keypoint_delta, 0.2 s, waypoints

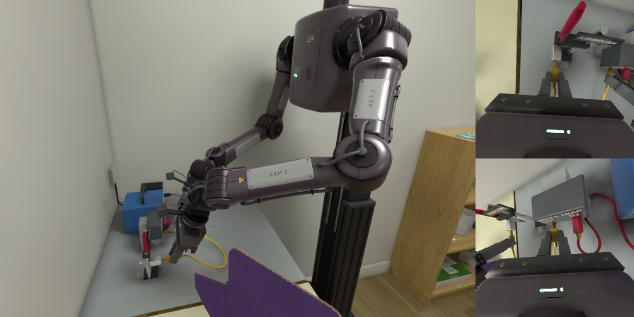R -203 489 689, -42 76 -50, -23 45 87, 13. L -164 482 553, -44 90 3, -25 -15 96, 13. Base. Camera 1371, 1 34 94, 100 -2 0

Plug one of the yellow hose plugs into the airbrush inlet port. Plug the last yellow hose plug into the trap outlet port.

R489499498495506511501494489 L489499498502501487496497511 B500500500
